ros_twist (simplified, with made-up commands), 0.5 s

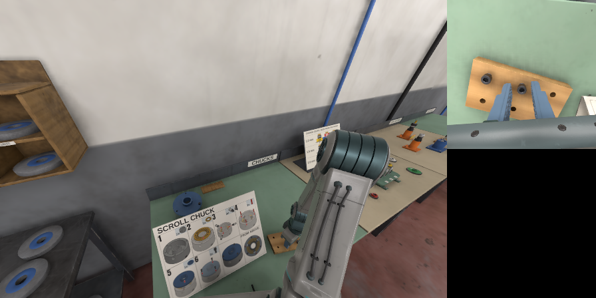R 343 -185 40, 0 0 -100, -49 87 0, 26. Base. Camera 13 143 774, 84 -6 -53, -7 -100 0

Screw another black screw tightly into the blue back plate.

twist: {linear: {x: -0.001, y: 0.000, z: -0.005}, angular: {x: 0.00, y: 0.00, z: 0.00}}
gripper: {position: 0.000}
cmd_vel: {linear: {x: 0.000, y: 0.000}, angular: {z: 0.000}}
